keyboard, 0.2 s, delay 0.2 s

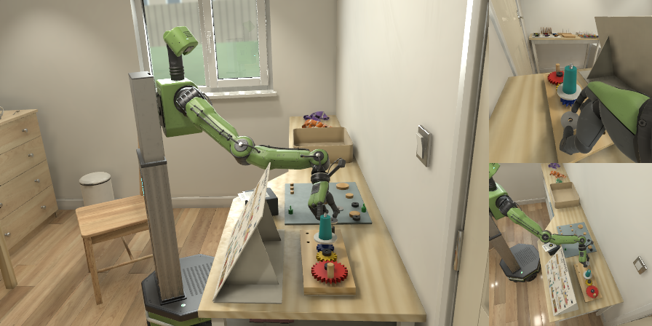R 250 651 1243, 38 88 -29, -65 3 -76, 18, tips 17 23 107, 17 69 109, 6 45 63, -10 43 56. Base. Camera 737, -2 32 95, 100 6 0

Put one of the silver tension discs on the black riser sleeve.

> f2 x15
